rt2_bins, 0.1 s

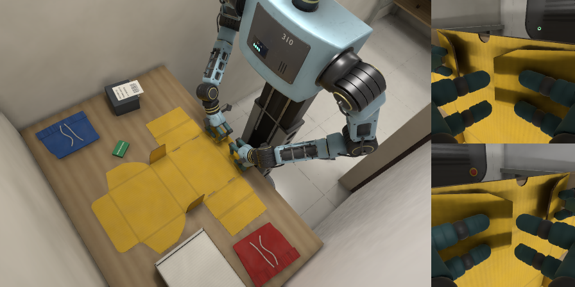R 152 -66 26, -1 57 -82, 0 82 57, 24, tips 19 -20 110, 19 20 109, -19 20 109, -19 -21 110. L 152 29 26, 0 -57 -82, 0 82 -57, 26, tips 19 22 111, 19 -20 109, -19 -19 109, -19 20 109. Base. Camera 693 360 1129, -39 -33 -86, -78 62 12

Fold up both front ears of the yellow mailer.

0 129 128 128 128 128 128 200 128 128 128 128 128 128 128 128 128 128 128 128 128 128 128 128 128 128 196 128 128 128 128 128 128 128 128 128 128 128 128 128 128 128
